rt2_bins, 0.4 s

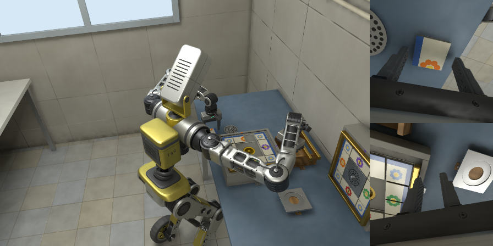R 353 -397 162, 0 0 -100, -5 -100 0, 28. L 346 109 30, 0 0 -100, -91 42 0, 74. Base. Camera -584 -933 1161, 46 65 -61, 78 -62 -8

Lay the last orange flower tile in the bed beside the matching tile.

0 128 128 128 128 128 128 190 129 128 121 128 126 128 177 128 128 128
